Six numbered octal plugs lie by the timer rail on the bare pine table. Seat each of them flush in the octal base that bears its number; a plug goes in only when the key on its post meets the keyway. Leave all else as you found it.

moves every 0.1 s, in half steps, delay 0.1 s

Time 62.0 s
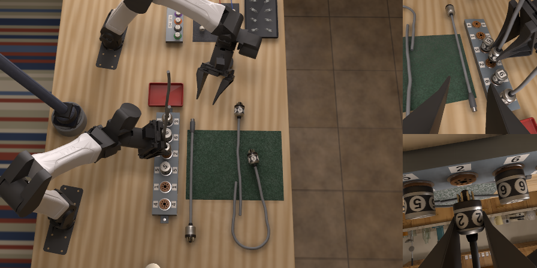C569 R476883378580560503492506600030 L500852407473552419405501532045

hold
hold
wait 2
R504508502501498497500
R501522502500498500500
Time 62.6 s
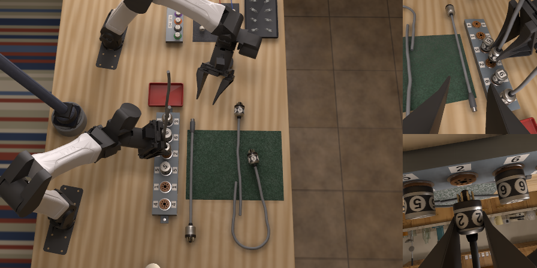C569 R476883377580560503492506600030 L500852407473552419405501532045

R495532499498496504500
R491530496497496506500
R490522494
R490520494
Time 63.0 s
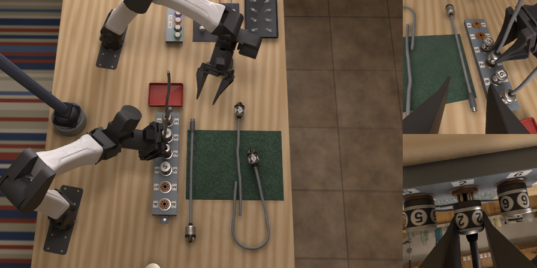C569 R475887377580560504491506599030 L500852407473552419405501532045

hold
hold
hold
hold
